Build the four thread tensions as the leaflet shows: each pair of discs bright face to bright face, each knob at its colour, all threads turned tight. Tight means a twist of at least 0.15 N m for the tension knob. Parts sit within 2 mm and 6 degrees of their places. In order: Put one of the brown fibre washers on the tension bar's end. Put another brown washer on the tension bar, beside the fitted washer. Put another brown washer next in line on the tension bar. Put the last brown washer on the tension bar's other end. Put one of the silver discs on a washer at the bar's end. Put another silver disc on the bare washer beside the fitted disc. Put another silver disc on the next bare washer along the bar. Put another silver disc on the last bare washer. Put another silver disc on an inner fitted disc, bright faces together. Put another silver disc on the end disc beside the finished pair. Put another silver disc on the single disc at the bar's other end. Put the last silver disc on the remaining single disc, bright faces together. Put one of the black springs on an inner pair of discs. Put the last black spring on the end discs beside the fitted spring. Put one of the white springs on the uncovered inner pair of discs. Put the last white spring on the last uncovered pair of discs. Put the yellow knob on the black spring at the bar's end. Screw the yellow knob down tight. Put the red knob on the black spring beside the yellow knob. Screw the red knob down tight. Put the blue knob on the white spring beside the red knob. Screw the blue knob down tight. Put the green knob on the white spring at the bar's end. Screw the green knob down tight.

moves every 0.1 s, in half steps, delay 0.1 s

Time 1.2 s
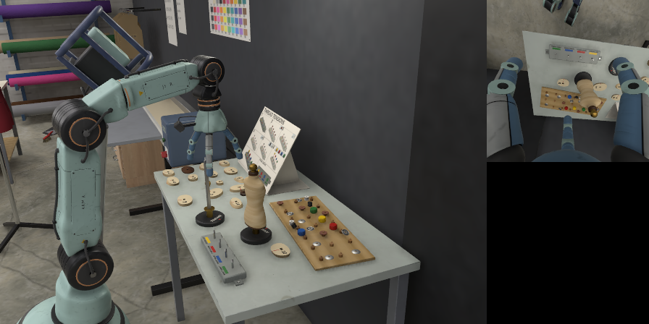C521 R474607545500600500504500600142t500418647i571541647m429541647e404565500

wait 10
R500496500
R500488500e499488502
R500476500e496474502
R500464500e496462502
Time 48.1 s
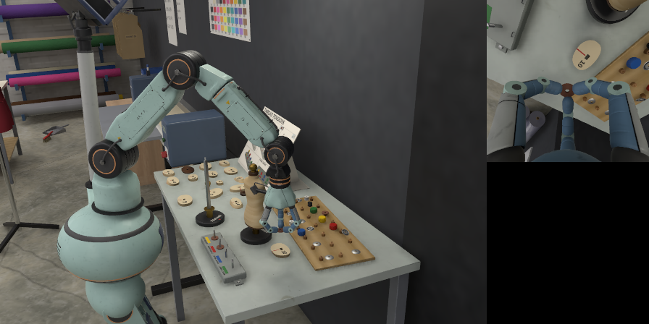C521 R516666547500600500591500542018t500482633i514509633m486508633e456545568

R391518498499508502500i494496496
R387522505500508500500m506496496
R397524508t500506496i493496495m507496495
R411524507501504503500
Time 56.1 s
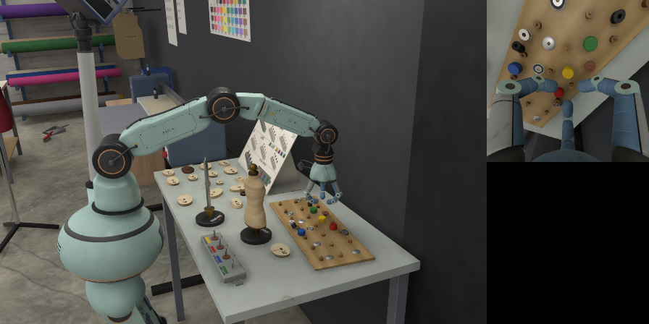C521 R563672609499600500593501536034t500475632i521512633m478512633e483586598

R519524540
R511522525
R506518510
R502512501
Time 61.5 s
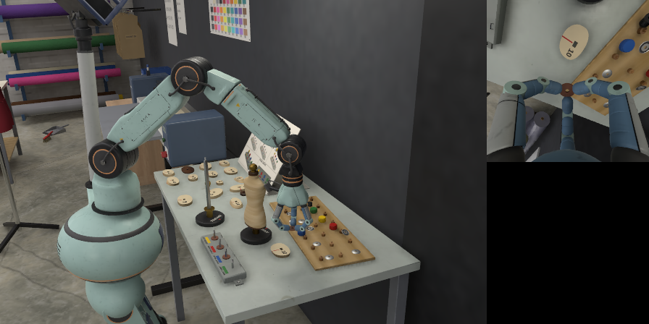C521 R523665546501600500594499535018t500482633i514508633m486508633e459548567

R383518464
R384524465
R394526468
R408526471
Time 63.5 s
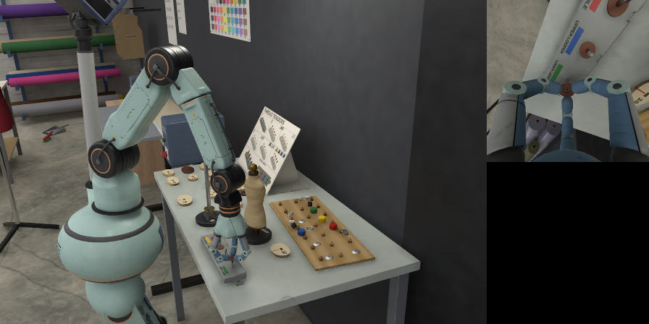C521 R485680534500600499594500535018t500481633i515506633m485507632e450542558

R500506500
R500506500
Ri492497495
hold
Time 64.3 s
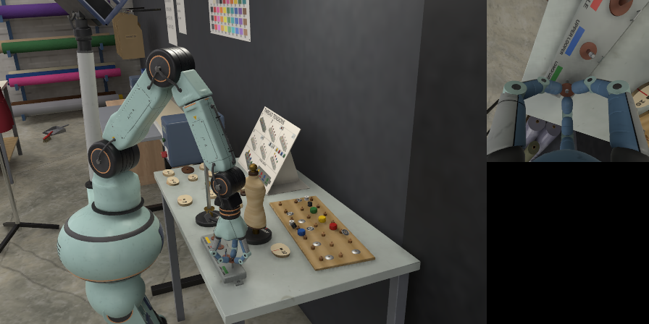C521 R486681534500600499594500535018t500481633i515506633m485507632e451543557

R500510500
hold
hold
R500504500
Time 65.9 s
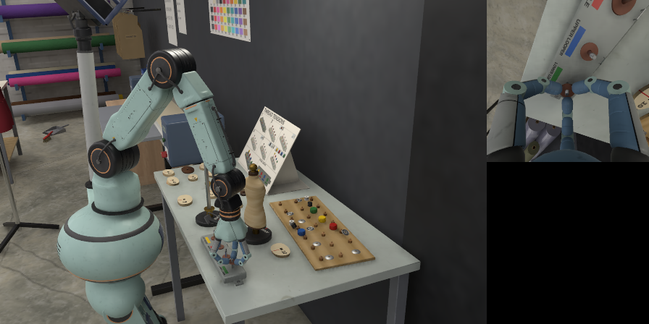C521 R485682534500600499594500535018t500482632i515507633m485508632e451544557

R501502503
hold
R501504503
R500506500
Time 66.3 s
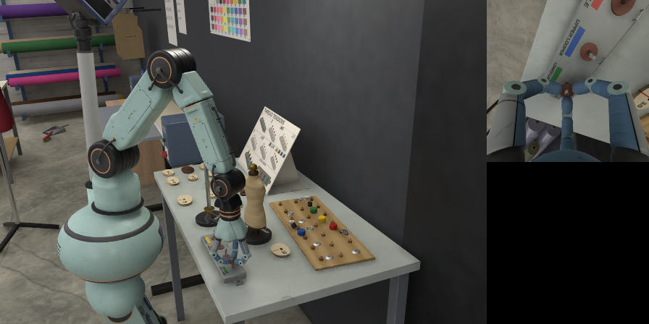C521 R486682534500600499594500535018t500482632i514508632m485507632e451544557

hold
R500506500
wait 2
R500504500
R500502500
R501502503
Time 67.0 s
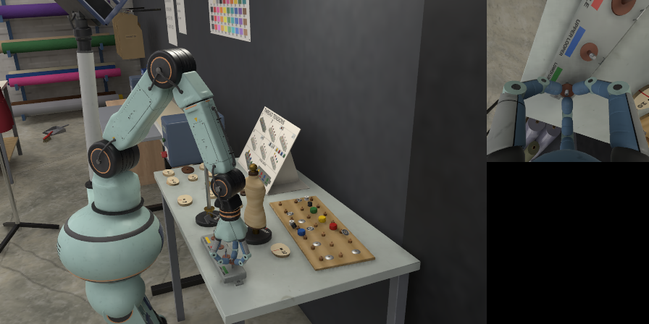C521 R485682534500600499594500535018t500482632i514508632m485508632e451544557

hold
hold
R501504503
R500506500
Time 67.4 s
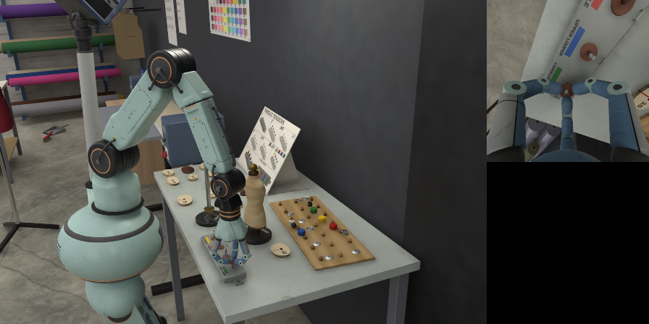C521 R486682534500600499594500535018t500482632i514508632m485507632e451544557

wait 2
R500504500
R500502500
R498502499
hold
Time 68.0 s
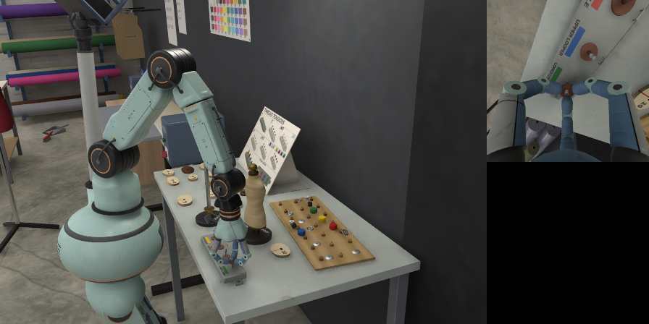C521 R485682534500600499594500535018t500482632i514508633m485508632e451544557

R498502499
R500502500
hold
R502504501
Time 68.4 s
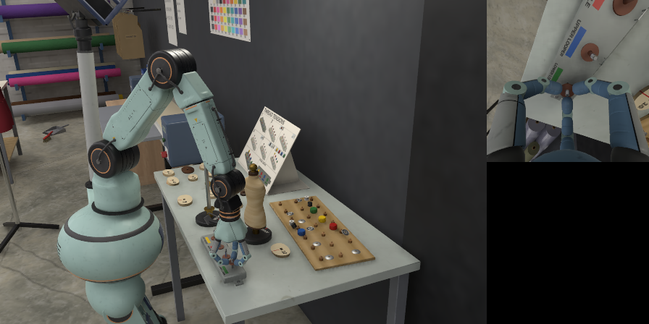C521 R485683534500600499594500535018t500482632i514508633m485508632e451544557

hold
hold
hold
R500508500
R500516500
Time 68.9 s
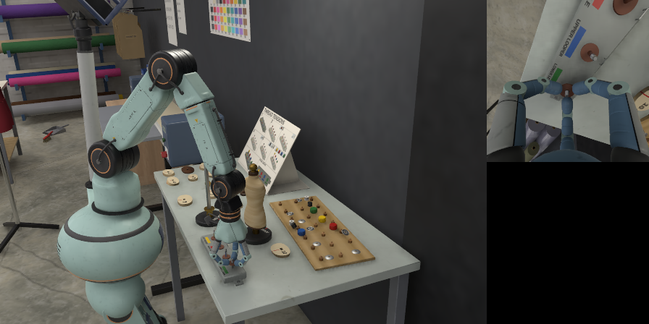C521 R485683534500600499594500535018t500482632i514508633m485508632e452545556

R500518500
R500516500
R500510500
R500504500
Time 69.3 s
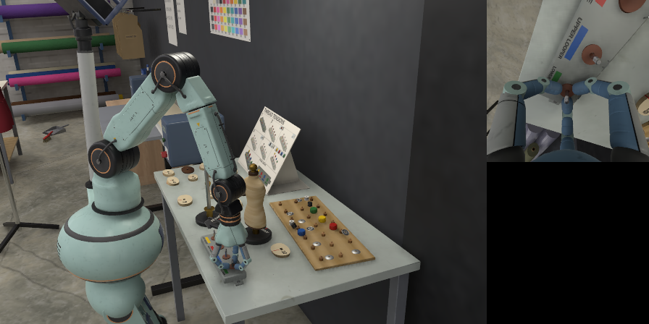C521 R485687534500600499594500535018t500482632i514508633m485508632e454547555

hold
hold
Rt500502499i496498497m505498497
Rt500499500i499500500m501500500
Rt500498500i502501500m498501500
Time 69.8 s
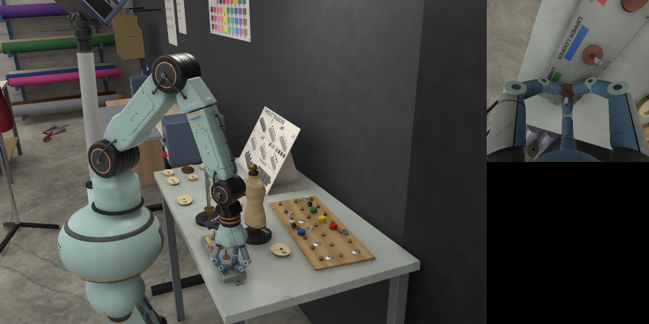C521 R485687534500600499594500535019t500482632i514508632m485508632e454547555

Rt500495500i504502500m496502500
Rt500493500i508505500m492505500
hold
Rm496503500
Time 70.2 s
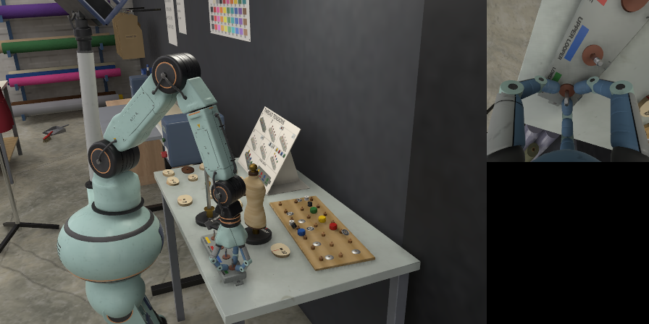C521 R485687534500600499594500535030t500476632i519511632m480511632e454547555

hold
hold
hold
R500492500
R500478500
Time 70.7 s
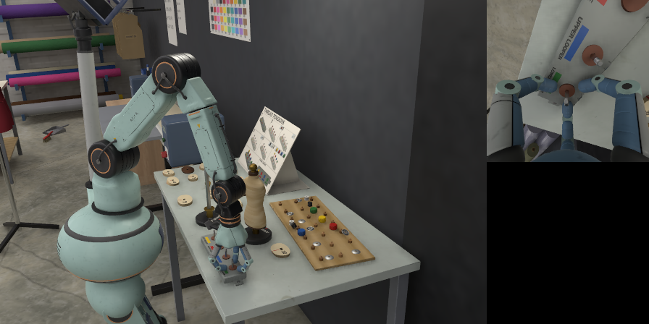C521 R485687534500600499594500535036t500474632i522513633m477512632e454547555

R500464500
R500454500
R506452501
R515458502502502501500
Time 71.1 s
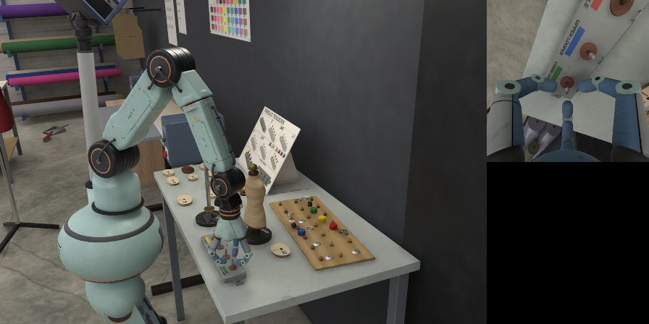C521 R486677534500600499594500535036t500474632i522513633m477512632e448541559

R526466503502506501500
R537470507500510500500
R550472510500510500500
R559474510500512500500
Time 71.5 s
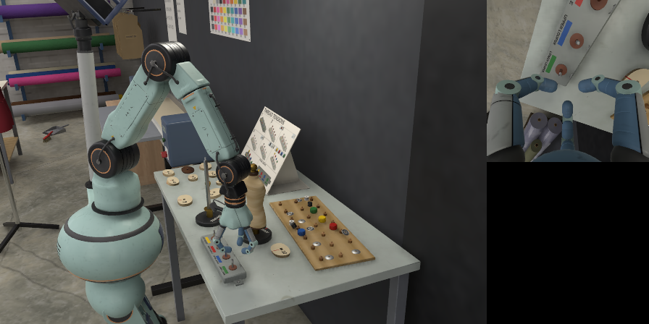C521 R494670536500600500596500529036t500474632i522513633m477512632e447539562

R568478511500516500500
R575482513500518500500
R582486514500518500500
R583490515501518498500
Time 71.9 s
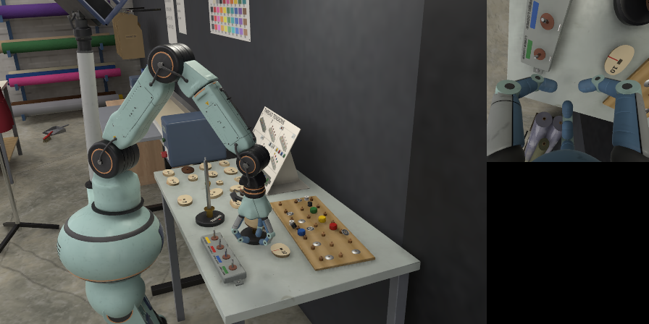C521 R509666539499600500599501517036t500474632i522513633m477512632e453543564

R588494515501520498500
R591500514500520500500
R592506515498520499500
R592510515499520497500
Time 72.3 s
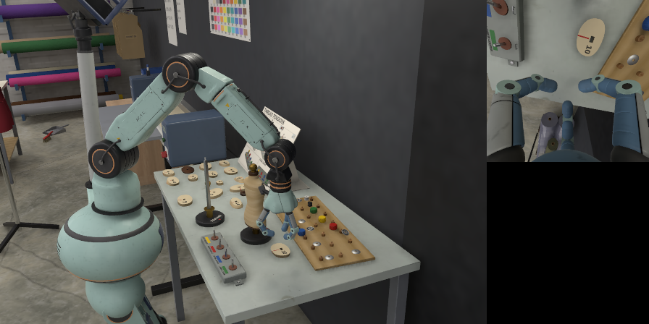C521 R526665542499600500600501504036t500474632i522513633m477512632e463553565

R583512515501520498500
R579518515501518498500
R571522513499516497500
R565524511499514497500
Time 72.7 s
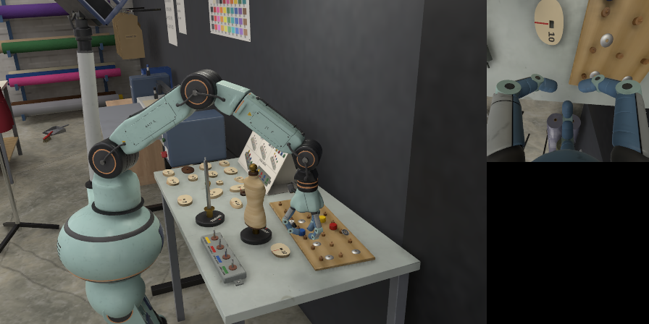C521 R546669546499600500599501488036t500474632i522513633m477512632e473566565

R555528508501512498500
R544530507501510498500
R536532506498508499500
R525534505498506499500
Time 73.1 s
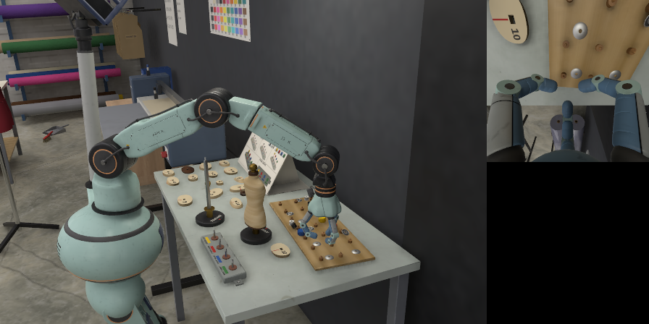C521 R556674547499600500598501481036t500474632i522513633m477512632e480579566

R515530502
R506524501
R502514501
R500510500
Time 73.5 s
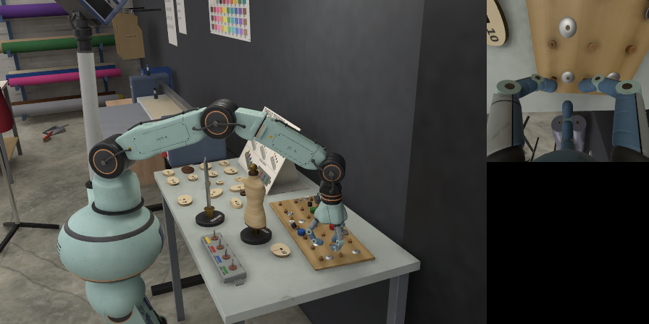C521 R559680548499600500598500479036t500474632i522513633m477512632e481583566

hold
hold
hold
R500512500
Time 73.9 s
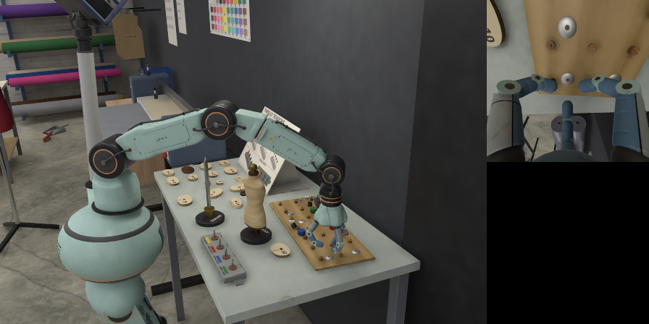C521 R559681548500600500598500479036t500474632i522513633m477512632e481584566

R503524499
R503530499
R500532500
R499530502
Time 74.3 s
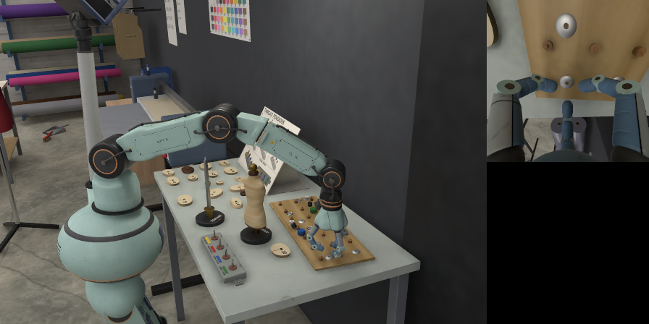C521 R559687548500600500598500479036t500474632i522513633m477512632e483588565

R500520500
R500514500
R500508500
R500504500
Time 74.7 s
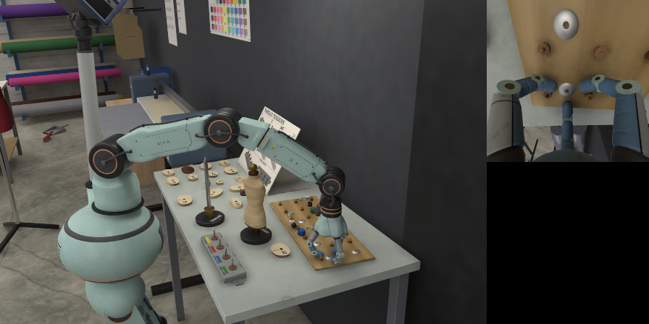C521 R559690548500600500598500479036t500474632i522513632m477512632e483590565

hold
Rm500501501
Ri501500501
Rt500506501i497498501m504498501
Rt500505500
Rt500504500i496498500m504498500
Rt500503500i496498500m505498500
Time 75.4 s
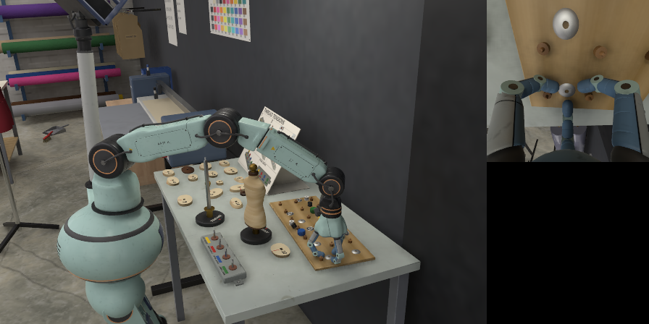C521 R559690548500600500598500479028t500479632i519511632m481511633e483590565

Rt500503500i496498500m504498500
Rt500503500i496498500m504498500
Rt500503500i496498500m504498500
Rt500499500i499500500m501499500
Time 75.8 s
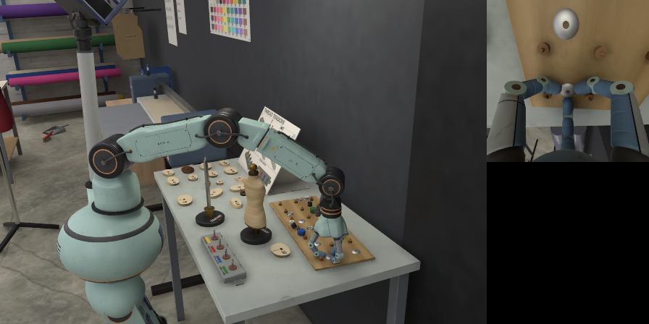C521 R559690548500600500598500479021t500481633i516510633m484509633e483590565

Rt500501498i497498497m504498497
Rt500503497i494496496m506496496
Rt500505497i493496495m507496495
Ri493496496
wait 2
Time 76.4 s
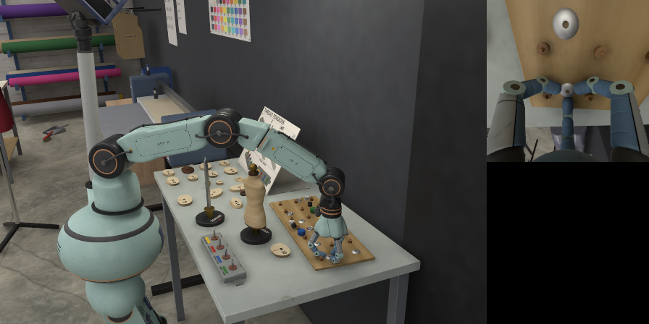C521 R559690548500600500598500479021t500481632i516509632m485509632e483590565

R500494500m507496496
R500484500
R500472500
R497464501
R488458500
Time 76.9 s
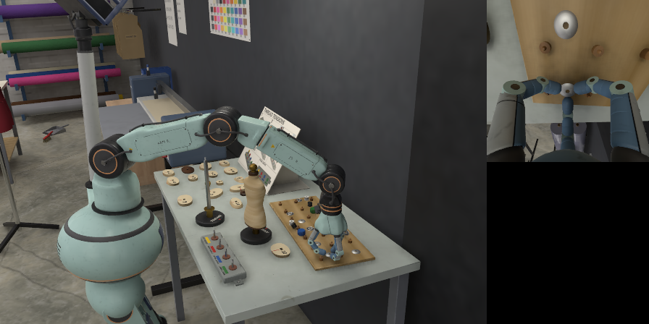C521 R559685548500600500598500479021t500481632i516509632m485509632e482586566

R476456498500498500500
R455450495500496500500
R434446490502494501500
R419448484502492501500
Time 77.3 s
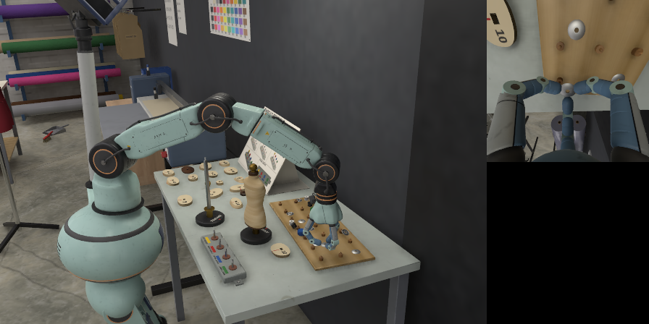C521 R552676547500600500598499481021t500481632i516509632m485509632e476570565

R408454480499490502500
R401464481499486502500
R396474485501482503500
R389484493501478503500
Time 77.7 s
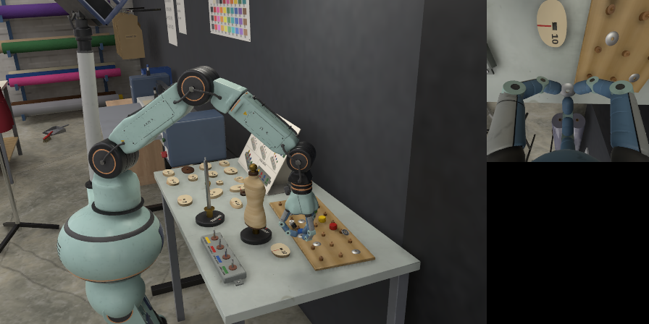C521 R528666542501600500600499492021t500481632i516509632m485509632e463552565

R385492504501474503500
R381496515499468502500
R384498526499464502500
R395500535501468503500
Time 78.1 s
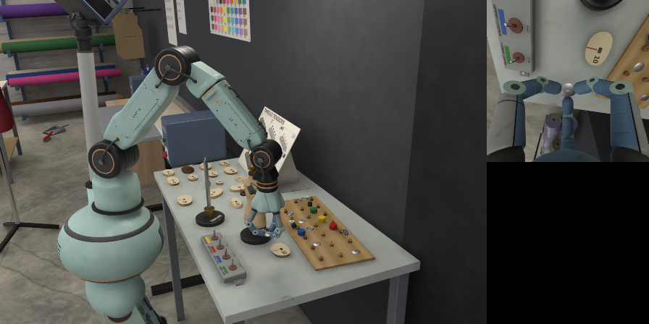C521 R506665544501600499599499511021t500481632i516509632m485509632e449539567

R406502544501472503500
R419508558501478503500
R423516571501484503500
R429522581502490501500
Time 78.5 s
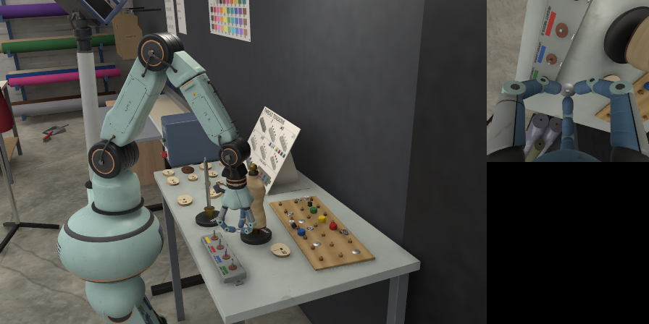C521 R486667555500600500595500530021t500481632i516509632m485509632e440532573

R436526581500492500500
R446528575
R457526563502498501500
R469526547502498501500
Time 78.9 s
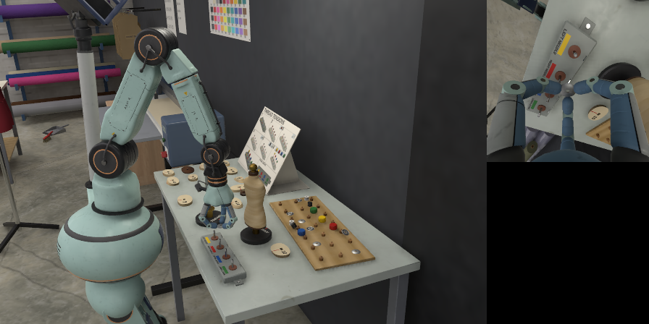C521 R473673571501600499594500535021t500481632i516509632m485509632e439531580

R479524534
R489520519
R496516507
R499512502
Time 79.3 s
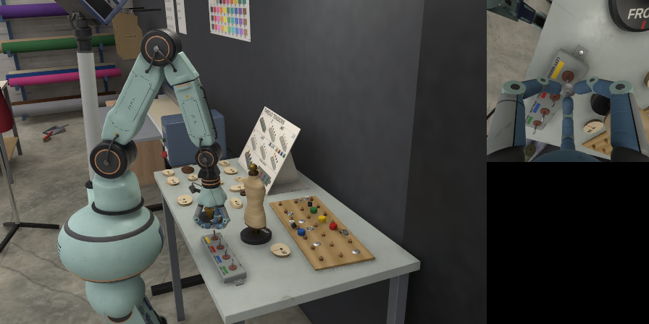C521 R469677577500600499594500535021t500481632i516509632m485509632e442533582

R500506500
hold
hold
R500502500
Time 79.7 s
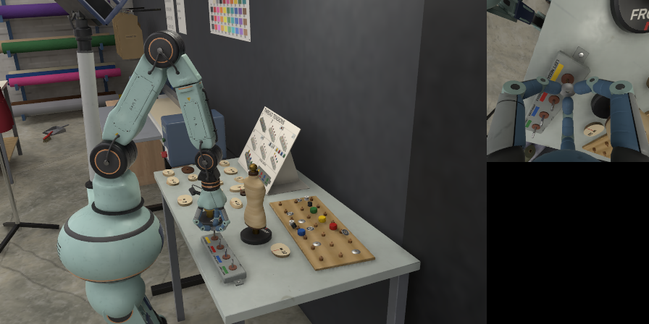C521 R469679577500600500594500535021t500481632i516509632m485509632e443534582

R501506498
R501508498
R500506500
R500506500
